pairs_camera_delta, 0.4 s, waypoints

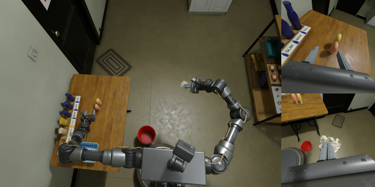R 357 -63 1434, -58 -5 81, 23 -97 11, 2. L -439 160 1579, -5 -50 87, 99 -11 -1, 60. Base. Camera 2344, -5 -37 -93

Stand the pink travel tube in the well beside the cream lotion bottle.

R: position x=+0 y=+0 z=+0 rotation rx=+0.0 ry=+0.0 rz=-0.1 grip=-1 | L: position x=+28 y=-8 z=+15 rotation rx=+0.5 ry=+2.8 rz=+5.9 | base forward=+0 left=+0 turn_left=+0.0
